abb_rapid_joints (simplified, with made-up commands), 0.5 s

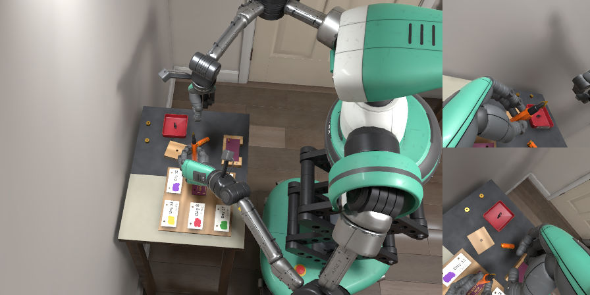R joints 101 35 -87 103 83 -99 144, 498 -70 888, -8 46 -88, 22 -86 -47, 11, tips 18 28 106, 17 65 108, 6 43 74, -10 40 66, -21 40 59. L joints 28 44 -45 121 18 -31 99, 498 1 821, 15 -87 -46, -98 -17 0, 10, tips 15 -32 125, 25 -58 126, 6 -58 126, -10 -43 57, -21 -39 53. Torso joints 182. Base. Camera 381 687 1988, 3 -52 -85, -99 -11 4
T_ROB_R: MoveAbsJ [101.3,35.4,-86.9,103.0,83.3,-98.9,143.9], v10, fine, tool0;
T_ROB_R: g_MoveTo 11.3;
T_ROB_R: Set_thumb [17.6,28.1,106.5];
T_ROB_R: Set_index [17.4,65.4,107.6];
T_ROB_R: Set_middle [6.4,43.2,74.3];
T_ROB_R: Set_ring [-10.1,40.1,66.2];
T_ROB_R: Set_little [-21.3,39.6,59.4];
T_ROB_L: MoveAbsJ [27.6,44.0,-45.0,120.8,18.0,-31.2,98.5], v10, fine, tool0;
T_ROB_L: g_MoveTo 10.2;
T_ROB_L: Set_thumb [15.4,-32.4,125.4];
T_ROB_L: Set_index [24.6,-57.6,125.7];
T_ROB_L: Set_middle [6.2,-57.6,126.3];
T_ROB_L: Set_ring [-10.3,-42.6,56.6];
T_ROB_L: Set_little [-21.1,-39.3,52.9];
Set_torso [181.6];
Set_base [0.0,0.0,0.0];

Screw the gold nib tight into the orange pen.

T_ROB_R: MoveAbsJ [101.3,35.5,-87.0,103.2,83.3,-99.0,144.0], v10, fine, tool0;
T_ROB_R: g_MoveTo 43.7;
T_ROB_R: Set_thumb [18.6,2.5,124.3];
T_ROB_R: Set_index [14.7,94.9,124.8];
T_ROB_R: Set_middle [6.3,43.3,74.5];
T_ROB_R: Set_ring [-10.2,40.2,65.5];
T_ROB_R: Set_little [-21.0,39.6,59.5];
T_ROB_L: g_MoveTo 0.0;
T_ROB_L: Set_thumb [18.2,-53.8,118.2];
T_ROB_L: Set_index [22.3,-47.5,121.9];
T_ROB_L: Set_middle [5.0,-45.7,120.5];
T_ROB_L: Set_ring [-10.6,-42.8,56.1];
T_ROB_L: Set_little [-20.7,-40.0,52.7];
Set_base [0.0,-0.1,0.0];
